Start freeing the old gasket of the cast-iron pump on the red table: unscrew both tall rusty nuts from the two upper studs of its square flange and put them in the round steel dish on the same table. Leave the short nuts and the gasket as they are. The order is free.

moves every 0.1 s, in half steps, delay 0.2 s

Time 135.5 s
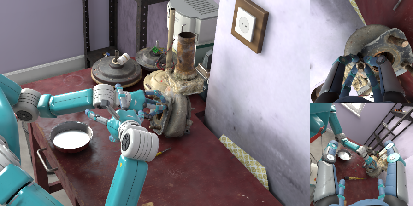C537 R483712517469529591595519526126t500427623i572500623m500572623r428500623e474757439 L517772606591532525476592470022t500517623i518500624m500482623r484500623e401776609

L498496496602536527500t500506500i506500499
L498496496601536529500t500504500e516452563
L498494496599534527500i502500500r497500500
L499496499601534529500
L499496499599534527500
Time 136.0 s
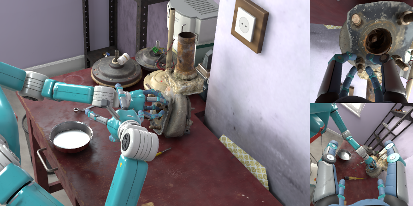C537 R483712518469529591595519526126t500427623i572500623m500572623r428500623e474757439 L517772606592531525460564565035t500524623i525500623m500476623r476500623e405765626

L500496500599534527500e519434539
L499496499601534529500
L499496499601534529500
L500496497598534529500
L499496499599534527500
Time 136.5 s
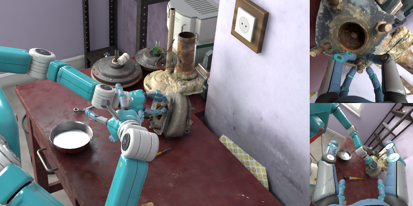C537 R483712518469529591595519526126t500427623i572500623m500572623r428500623e474757439 L517773605592531525484472595036t500524623i525500623m500475623r475500623e410748635

L499496499599534527500
L499498499599534527500e518428495
L499496499601534529500
L499496499601534529500
L498498496599534527500
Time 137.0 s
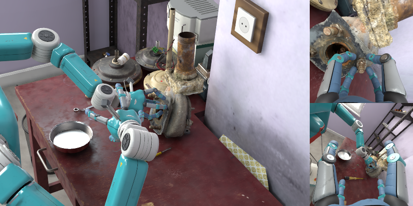C537 R483712517469529591595519526126t500427623i572500623m500572623r428500623e474757439 L517773606592532525527406519036t500524623i525500623m500475623r475500623e415729635

L500498497599534527500
L500496497602534527500
L497496497602534527500t500499500m500501500
Re501500499 L497498497599532527500t500495500i496500500m500505500r504500500e516444447
L499498499599532527500
